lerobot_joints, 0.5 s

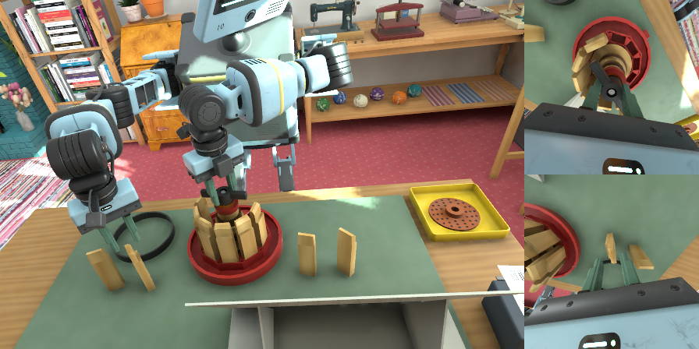R joints 131 10 -93 33 -83 99 -13, 685 -187 168, 0 0 -100, 60 -80 0, 30. L joints 139 3 -100 61 -68 92 -85, 577 2 182, 0 0 -100, -62 79 0, 34. Torso joints 377. Base. Camera 1116 170 644, -79 -11 -60, -6 99 -12
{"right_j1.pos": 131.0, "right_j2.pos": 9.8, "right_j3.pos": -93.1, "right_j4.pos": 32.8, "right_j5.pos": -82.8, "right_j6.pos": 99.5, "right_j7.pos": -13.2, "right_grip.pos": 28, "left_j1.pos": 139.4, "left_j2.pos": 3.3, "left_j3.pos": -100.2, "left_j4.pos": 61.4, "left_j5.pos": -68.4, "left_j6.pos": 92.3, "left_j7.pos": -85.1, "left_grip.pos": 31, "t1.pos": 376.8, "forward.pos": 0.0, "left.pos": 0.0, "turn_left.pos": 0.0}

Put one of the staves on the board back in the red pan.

{"right_j1.pos": 127.9, "right_j2.pos": 12.2, "right_j3.pos": -93.5, "right_j4.pos": 37.8, "right_j5.pos": -83.5, "right_j6.pos": 96.1, "right_j7.pos": -11.1, "right_grip.pos": 28, "left_j1.pos": 140.3, "left_j2.pos": 2.9, "left_j3.pos": -99.2, "left_j4.pos": 60.0, "left_j5.pos": -67.9, "left_j6.pos": 94.0, "left_j7.pos": -87.8, "left_grip.pos": 45, "t1.pos": 376.7, "forward.pos": -0.2, "left.pos": -0.2, "turn_left.pos": 0.0}
